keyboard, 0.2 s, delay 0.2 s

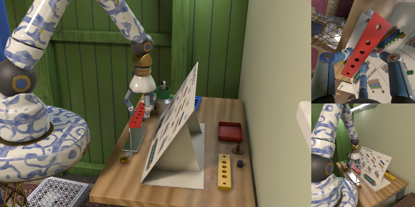R -46 550 1107, -1 100 0, 98 1 -17, 41, tips 0 -35 147, 22 13 145, -22 13 145. Base. Camera 669, 0 42 91, 100 0 0

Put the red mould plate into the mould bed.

> a7 f2 w2 x16
